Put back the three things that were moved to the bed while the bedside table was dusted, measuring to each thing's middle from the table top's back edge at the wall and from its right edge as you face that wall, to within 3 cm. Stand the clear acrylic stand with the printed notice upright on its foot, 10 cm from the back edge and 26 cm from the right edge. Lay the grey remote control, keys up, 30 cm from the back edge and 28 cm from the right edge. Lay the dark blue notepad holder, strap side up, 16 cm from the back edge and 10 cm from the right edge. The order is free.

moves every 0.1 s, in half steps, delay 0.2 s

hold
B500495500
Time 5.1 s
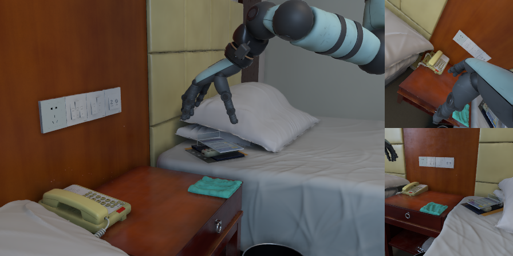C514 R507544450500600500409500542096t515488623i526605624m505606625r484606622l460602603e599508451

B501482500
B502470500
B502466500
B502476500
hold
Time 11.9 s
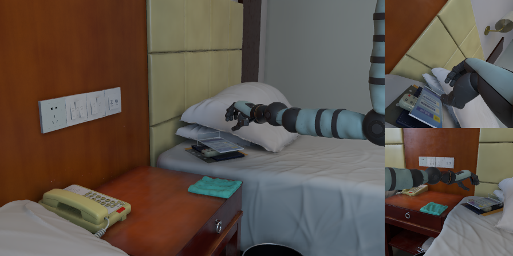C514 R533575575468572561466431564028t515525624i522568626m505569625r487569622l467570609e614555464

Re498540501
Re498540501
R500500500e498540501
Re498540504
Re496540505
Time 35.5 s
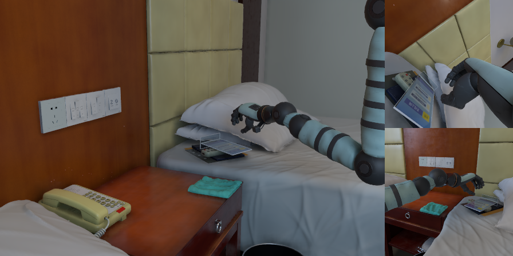C514 R541579579477573565444436552028t515525624i522568625m505568625r487569622l467569609e613579465

R523506476488492519500
R515504483491494513500
R509502492494496509500
R503502498
hold
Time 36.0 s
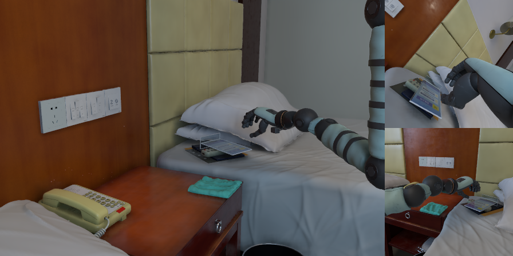C514 R549581571456572554454431555028t515525624i522568625m505568625r487569622l467569609e614578456

hold
R498510501503500501500
R496524505507500503500
R494544509510498508500
R491560513513498509500
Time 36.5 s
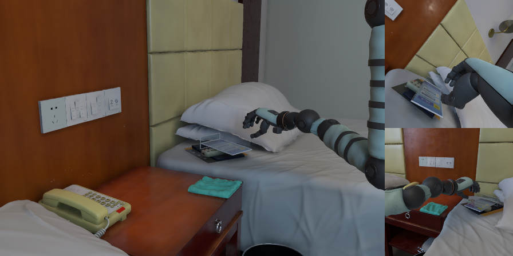C514 R549582571455571554455429555028t515525624i522568625m505568625r487569622l467569609e614578455

R488566515512498509500
R486566516509498506500
R486554518505500504500
R485538521
R480520522
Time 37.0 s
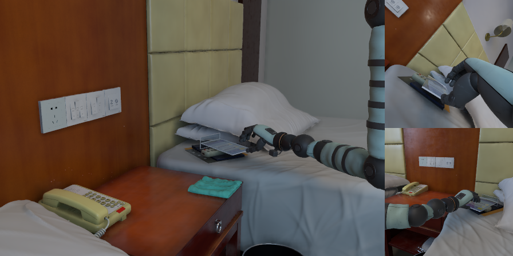C514 R545599575449562560459422547028t515525624i522568625m505568625r487569622l467569609e613578459

R480504522
R484500519
R486500516t500501500i500498500m500498500r500498500l500498500
Rt500505500i500495500m500495500r500495500l501495500
R499496503m500495500r500495500l501495500
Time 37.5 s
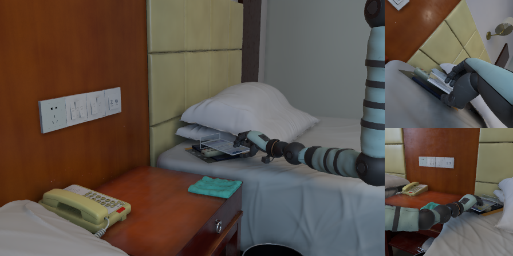C514 R541602580449562560460421547028t515525624i522568625m505568625r487569622l467569609e612579466

R498490501t500504500i499495500m500495500r500495500l501495500
R496480505t500504500i500495500m500495500r500495500l501495500
R492464510t500504500i499495500m500495500r500495500l501494500
R490450514t500499500i499494500m500494500r500494500l501494500
R485444517t500497500i499494500m500494500r500494500l501494500
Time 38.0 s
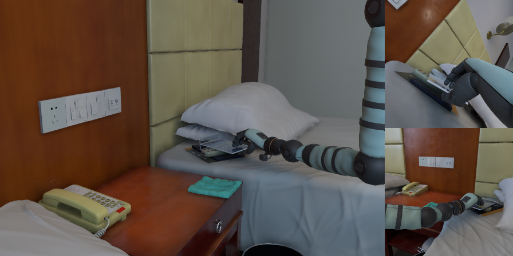C514 R539599582449562560460421547014t515531624i522561626m505560626r488561622l469561610e611579467

R481444519i499494500m500494500r501494500l501494500
R480446524t500501500m500497500r501494500l501495500
R480452524t501509498i500497498m500499499r500495500l501496500
R484464519t502517495i500494496m500498497
R490478511t502524491i499491495m500496497
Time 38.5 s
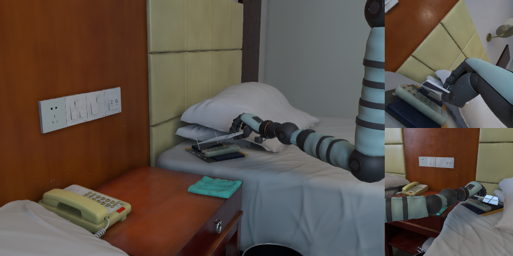C514 R535584587449562560460421547008t515529624i521553626m505553626r489552622l471552610e609579473

R496490505t502521492i499490496r500496498
Ri499489495m500496498r500494497l500499500
Ri499488495m500495498
Rt502520492i499487495m500494498l500498500
Rm500495498r500496498
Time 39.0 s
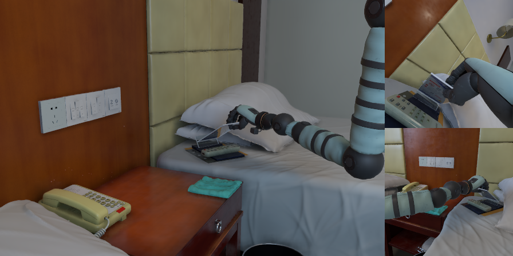C514 R533580589449562560460421547000t515537623i521551624m505551624r489550622l471550610e608578475

hold
R500498500
R498490504499500498500
R494476509495500496500
R488454515491498494500
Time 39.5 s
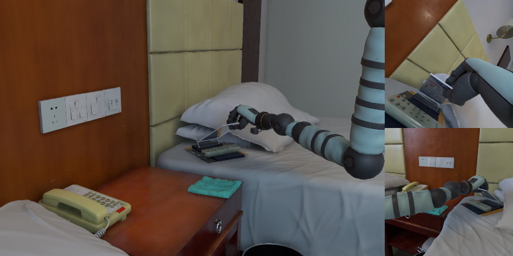C514 R533580589449562560460421547000t515536623i521550625m505551624r489550622l472549610e608578476

R478434518489496490500
R461426505485492488500
R444430483484488486500i499486493r500498499l500498499
R434454454486486485500
R430478433487486487500
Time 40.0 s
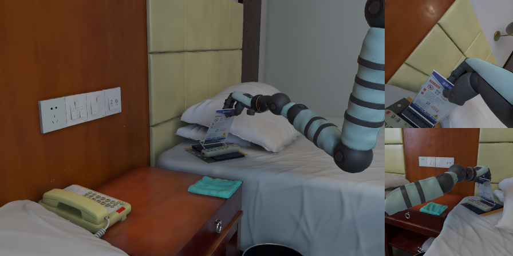C514 R526565591452572551451430552000t516538623i521552625m505551624r489549621l472549610e602576488

R428490422489486490500
R428492422491484489500
R428494427491484489500
R427494428491486489500i499484493
R426496426492486486500
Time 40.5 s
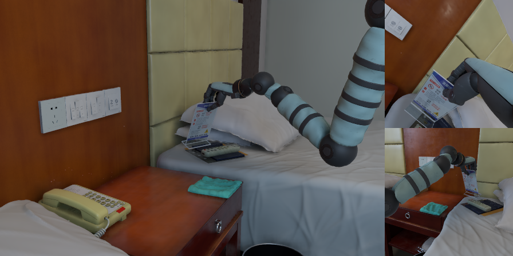C514 R508560574455581537437442552000t516538623i521552625m505551624r489549621l472548609e596575490

R426498426492486486500
R424500427492488486500
R422502428492488486500
R421504429492488486500
R421506434492490486500
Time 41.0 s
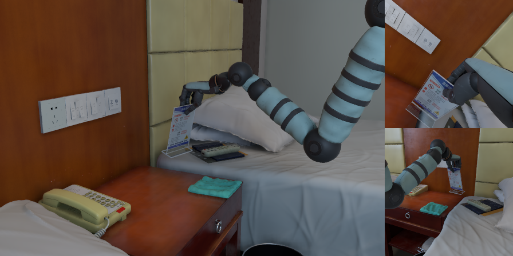C514 R486560551463590524423456547000t516538623i521552625m505551624r489549621l472548609e582571491

R420508432493490485500
R420510432493490485500
R420512432493490485500i499484492r500499500
R419512435493492485500
R419512435493492485500
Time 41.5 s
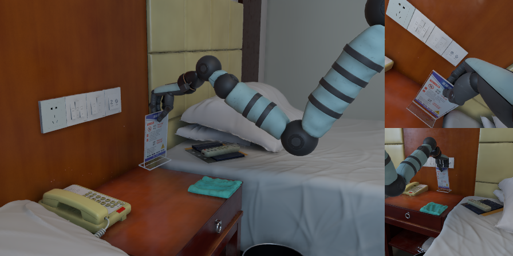C514 R464563531474596513414471541000t516538623i521552625m505551624r489549621l472548609e563564486

R421514438493492485500
R437526452493494485500
R456538466494494487500
R478538483496496490500
R494528494497500495500
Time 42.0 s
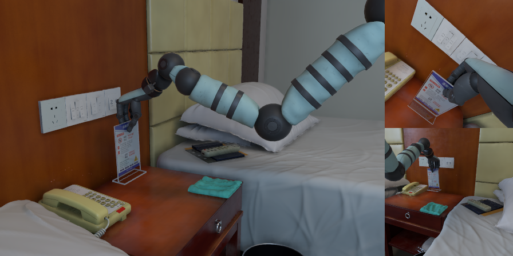C514 R444569515488599505408487536000t516538623i521551625m505551624r489549622l472548609e547552482

R500512500
R501504502
R499500503500500500500
hold
R500498500t501519493i499483492r500498499l499500500
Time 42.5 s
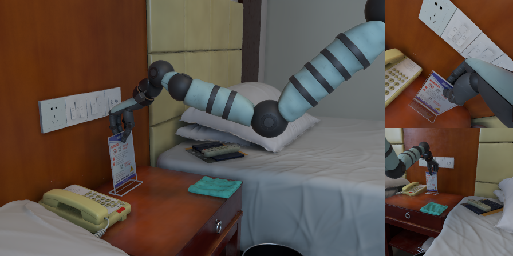C514 R443574513492600504407491535000t516538623i521551625m505551624r489549622l472548609e547552482

hold
hold
R500504500
R498508501
R500510500
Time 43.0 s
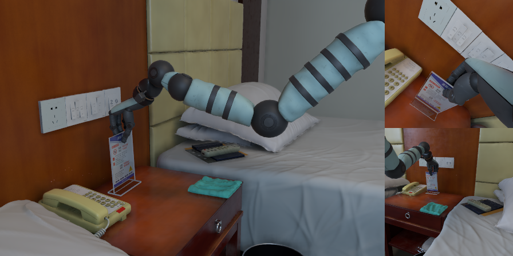C514 R443574513492600503407491535000t515537623i521551625m505550624r489549622l472549609e547552482

R500510500
R500512500
R500512500
R500510500
R500512500
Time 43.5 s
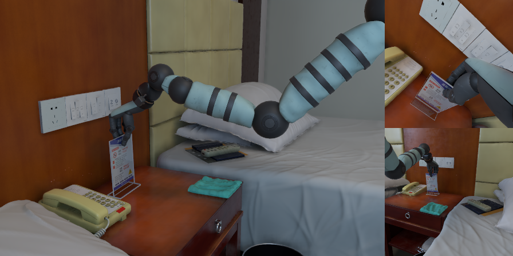C514 R443577513492600503407491535000t515537623i521551625m505550624r489549622l472549609e548553482

R502514499
R502498499
hold
hold
R500500500
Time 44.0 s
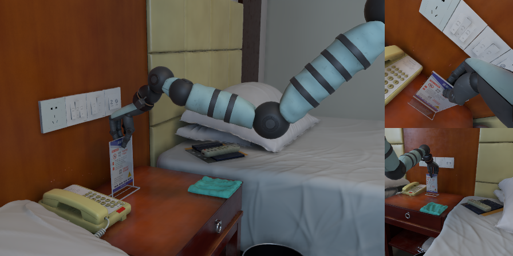C514 R443578514492600503407491535000t515537623i521550625m505550624r489549622l472549609e548553482

hold
Rt503520492r500499500l500498499
Rt502515494i499488494m500497498l500499500
Rt500505498i500496498m500499499
Rt499500500i500501500m500501500r500500499l500501500
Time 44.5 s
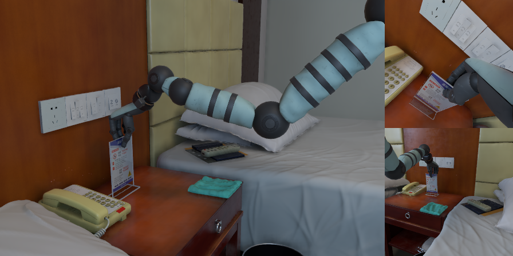C514 R443578513492600503407491535000t515537623i521551625m505550624r489549622l472548609e548553482

Rt500499500r500501500l500502500
Rm500501500r500502500
Rt500499500i500501500m500501500r500502500l500502500
Rt500498500i500503500m500503500r500503500l499503500
Rt500493500i501509500m500509501r499507500l499507500
